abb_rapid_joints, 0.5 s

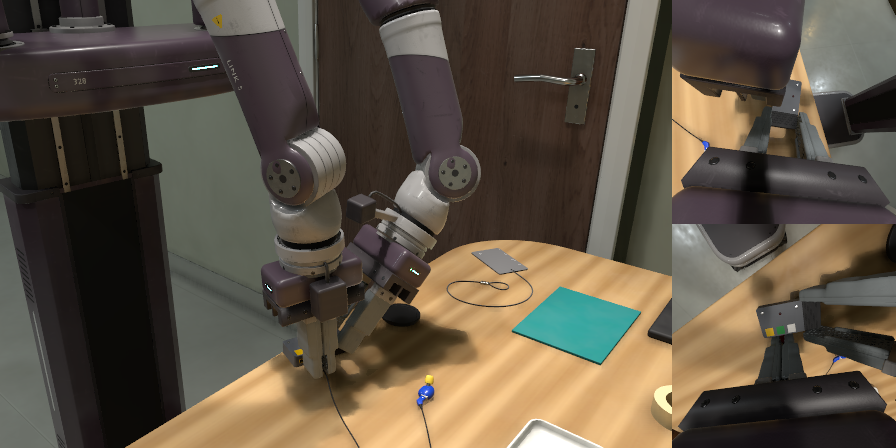R joints -24 57 40 60 8 21 32, 453 1 43, 1 6 -100, 26 96 6, 5. L joints 0 59 51 47 54 50 29, 431 52 49, -18 -61 -77, -96 27 1, 35. Torso joints 823. Camera 875 -372 433, -67 64 -38, 69 73 0
T_ROB_R: MoveAbsJ [-24.3,56.5,39.7,60.4,8.1,21.4,31.8], vmax, fine, tool0;
T_ROB_R: g_MoveTo 5.3;
T_ROB_L: MoveAbsJ [-0.1,59.2,51.1,47.4,53.5,49.7,28.9], vmax, fine, tool0;
T_ROB_L: g_MoveTo 34.9;
Set_torso [822.9];

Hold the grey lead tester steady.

T_ROB_R: MoveAbsJ [-23.9,57.1,39.2,59.8,8.4,22.3,31.3], vmax, fine, tool0;
T_ROB_R: g_MoveTo 16.3;
T_ROB_L: MoveAbsJ [-0.1,59.1,51.3,47.3,54.1,49.4,28.6], vmax, fine, tool0;
T_ROB_L: g_MoveTo 0.0;
